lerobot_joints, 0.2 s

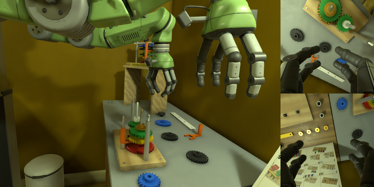R joints 15 -19 88 53 68 -157 -25, 487 -307 297, 9 -2 -100, 21 98 0, 100, tips 18 -58 146, 18 58 146, -18 58 146, -18 -58 146. L joints -27 -14 84 37 41 -130 19, 489 14 221, 9 7 -99, -59 81 0, 31, tips 18 24 147, 18 -23 147, -18 -22 146, -18 22 146. Torso joints 822. Base. Camera 250 -573 335, 25 95 -20, 97 -25 5
{"right_j1.pos": 15.0, "right_j2.pos": -18.6, "right_j3.pos": 87.5, "right_j4.pos": 52.5, "right_j5.pos": 68.2, "right_j6.pos": -157.0, "right_j7.pos": -25.1, "right_grip.pos": 79, "right_thumb_x.pos": 18.4, "right_thumb_y.pos": -58.4, "right_thumb_z.pos": 146.2, "right_index_x.pos": 18.4, "right_index_y.pos": 57.6, "right_index_z.pos": 146.5, "right_middle_x.pos": -18.4, "right_middle_y.pos": 57.5, "right_middle_z.pos": 146.5, "right_ring_x.pos": -18.4, "right_ring_y.pos": -57.6, "right_ring_z.pos": 146.5, "left_j1.pos": -27.4, "left_j2.pos": -14.2, "left_j3.pos": 84.0, "left_j4.pos": 36.8, "left_j5.pos": 41.0, "left_j6.pos": -130.0, "left_j7.pos": 18.7, "left_grip.pos": 25, "left_thumb_x.pos": 18.1, "left_thumb_y.pos": 23.6, "left_thumb_z.pos": 146.7, "left_index_x.pos": 18.4, "left_index_y.pos": -23.3, "left_index_z.pos": 146.7, "left_middle_x.pos": -18.4, "left_middle_y.pos": -22.3, "left_middle_z.pos": 146.2, "left_ring_x.pos": -18.4, "left_ring_y.pos": 22.2, "left_ring_z.pos": 146.4, "t1.pos": 821.5, "forward.pos": 0.0, "left.pos": 0.0, "turn_left.pos": 0.0}

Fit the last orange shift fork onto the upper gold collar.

{"right_j1.pos": 15.1, "right_j2.pos": -18.8, "right_j3.pos": 87.7, "right_j4.pos": 52.6, "right_j5.pos": 68.3, "right_j6.pos": -157.1, "right_j7.pos": -25.0, "right_grip.pos": 79, "right_thumb_x.pos": 18.4, "right_thumb_y.pos": -58.0, "right_thumb_z.pos": 145.9, "right_index_x.pos": 18.4, "right_index_y.pos": 57.5, "right_index_z.pos": 147.0, "right_middle_x.pos": -18.4, "right_middle_y.pos": 57.5, "right_middle_z.pos": 147.0, "right_ring_x.pos": -18.4, "right_ring_y.pos": -57.5, "right_ring_z.pos": 147.0, "left_j1.pos": -20.8, "left_j2.pos": -9.7, "left_j3.pos": 86.4, "left_j4.pos": 29.6, "left_j5.pos": 43.1, "left_j6.pos": -132.4, "left_j7.pos": 31.3, "left_grip.pos": 25, "left_thumb_x.pos": 18.1, "left_thumb_y.pos": 23.2, "left_thumb_z.pos": 146.7, "left_index_x.pos": 18.4, "left_index_y.pos": -23.5, "left_index_z.pos": 146.7, "left_middle_x.pos": -18.4, "left_middle_y.pos": -22.6, "left_middle_z.pos": 146.2, "left_ring_x.pos": -18.4, "left_ring_y.pos": 23.3, "left_ring_z.pos": 146.6, "t1.pos": 821.5, "forward.pos": -0.1, "left.pos": 0.0, "turn_left.pos": 0.0}
